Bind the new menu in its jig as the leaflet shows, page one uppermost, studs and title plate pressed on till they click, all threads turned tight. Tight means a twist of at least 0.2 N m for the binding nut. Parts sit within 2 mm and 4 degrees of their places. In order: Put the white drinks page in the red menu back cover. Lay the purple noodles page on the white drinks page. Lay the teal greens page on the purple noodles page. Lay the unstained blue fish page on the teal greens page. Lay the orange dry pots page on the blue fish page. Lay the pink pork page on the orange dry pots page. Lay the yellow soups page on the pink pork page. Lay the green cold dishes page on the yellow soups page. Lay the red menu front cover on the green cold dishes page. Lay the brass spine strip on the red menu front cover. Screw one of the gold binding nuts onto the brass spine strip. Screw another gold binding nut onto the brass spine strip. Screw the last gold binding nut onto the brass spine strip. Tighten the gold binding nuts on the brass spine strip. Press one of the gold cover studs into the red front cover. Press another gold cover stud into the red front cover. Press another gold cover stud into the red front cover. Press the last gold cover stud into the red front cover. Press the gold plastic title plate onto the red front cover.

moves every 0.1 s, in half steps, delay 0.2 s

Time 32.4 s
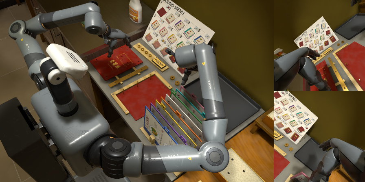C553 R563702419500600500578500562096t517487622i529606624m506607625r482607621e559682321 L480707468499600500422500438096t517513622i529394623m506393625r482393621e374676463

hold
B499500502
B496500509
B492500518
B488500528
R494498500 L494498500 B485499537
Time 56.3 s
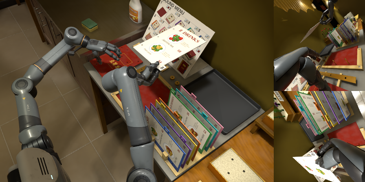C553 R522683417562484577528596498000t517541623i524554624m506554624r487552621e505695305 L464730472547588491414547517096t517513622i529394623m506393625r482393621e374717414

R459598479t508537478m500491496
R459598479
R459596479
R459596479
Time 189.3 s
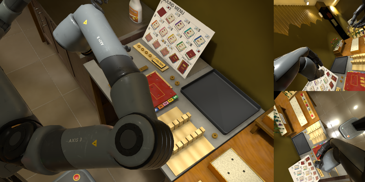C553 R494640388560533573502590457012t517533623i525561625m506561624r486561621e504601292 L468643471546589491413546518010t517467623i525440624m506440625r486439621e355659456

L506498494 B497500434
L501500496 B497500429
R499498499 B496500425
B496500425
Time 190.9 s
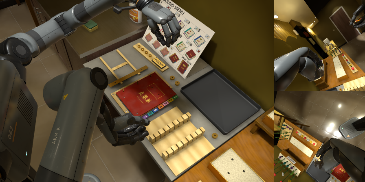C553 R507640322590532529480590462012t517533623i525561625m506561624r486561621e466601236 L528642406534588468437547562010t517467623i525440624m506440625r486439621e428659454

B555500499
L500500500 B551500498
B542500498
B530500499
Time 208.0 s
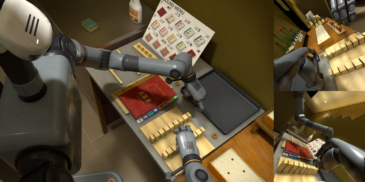C553 R541722358495577564494436576012t517533623i525561625m506561624r486561621e495684243 L567734401501600501428500570024t517482607i526426609m506456575r487460567e465693436

L576540434501502501500
L573538437
L558530450
L538520467
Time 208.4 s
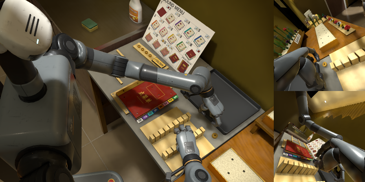C553 R541722358495577564494436577012t517533623i525561625m506561624r486561621e495684243 L584741387499600502430498571024t517482607i526426609m506456575r487460567e483690422

L517512483
hold
hold
hold
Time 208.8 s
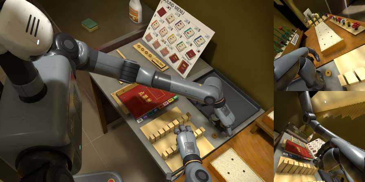C553 R541722358495577564494436576012t517533623i525561625m506561624r486561621e495684243 L593746379499600502430498571024t517482607i526426609m506456575r487460567e492685412

hold
hold
Lt500500501i500499502m500500501
Lt500504508i500493510m500499512
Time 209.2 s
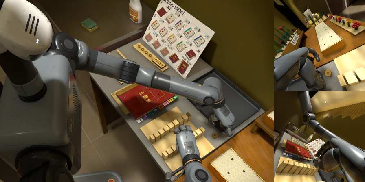C553 R541722358495577564494436576012t517533623i525561625m506561624r486561621e495684243 L593746379499600502430498571024t517482607i526426609m506456575r487460567e492685412

Lt500515514i501481514m500485534
Lt500526513i502475511m500462545
Lt500524506i502481504m500443534
Lm500459515
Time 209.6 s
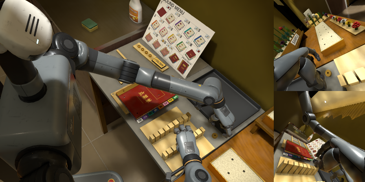C553 R541722358495577564494436576012t517533623i525561625m506561624r486561621e495684243 L593746379500600502430498571030t517484613i527420617m506456583r487460567e492685412

Lt500506499i500495499m500474501
Lt500503499m500489499
hold
Lt500501500
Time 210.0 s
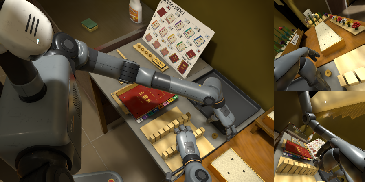C553 R541722358495577564494436576012t517533623i525561625m506561624r486561621e495684243 L593746379500600502430498571096t517511622i529395624m506400626r487460567e492685412

L500502500t500490502i500504502m500504500
L500506500t500484502i499509502m500510500
L500508500t500484501i499511501m500511500
L500508500t500489500i499512500m500511500
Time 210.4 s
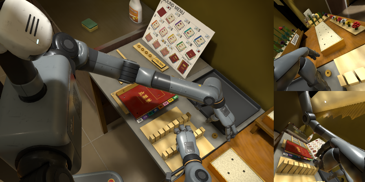C553 R541722358495577564494436576012t517533623i525561625m506561624r486561621e495684243 L593746379500600502430498571096t517511622i529395624m506395625r487460567e492685412

L500508500t500489500i499510500m500512500
L500508500t500489500i499511500m500512500
L500508500t500491500i499511500m500512500
L500510500i499510500m500511500
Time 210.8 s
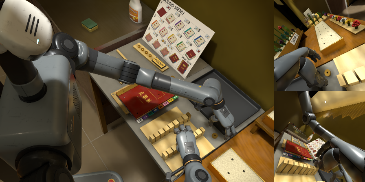C553 R541722358495577564494436576012t517533623i525561625m506561624r486561621e495684243 L593748379500600502430498571066t517492624i527410625m506410625r487460567e492685411

L499510501i500504500m500505500
L499508501t500498500i500504500m500504500
L500508500t500497499i500503499m500503499
L500508500t500501500i500502500m500501500
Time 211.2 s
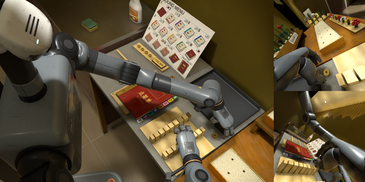C553 R541722358495577564494436576012t517533623i525561625m506561624r486561621e495684243 L593750379499600502430498571045t517484624i526422625m506423625r487460567e492685410

L500508500500502500500t500497500i500503500m500502500
L499510499t501488498i499507499m500506498r500500498
L499508499t500499500i500500499m500499500r500501500
Li500498500m500498500r500500501
